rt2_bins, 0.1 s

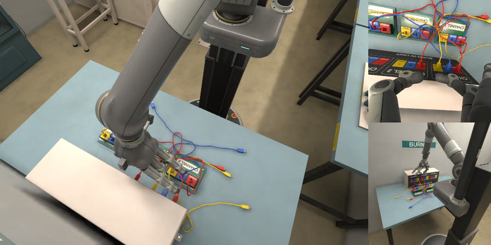R 667 -53 226, 11 4 -99, -6 100 3, 25, tips 0 -25 158, 30 124 157, 0 23 160, -30 125 157. Base. Camera 778 134 839, -44 -20 -87, -43 90 1

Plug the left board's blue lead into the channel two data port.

0 119 137 127 134 126 148 211 128 128 128 128 128 128 128 128 128 128 128 128 128 128 128
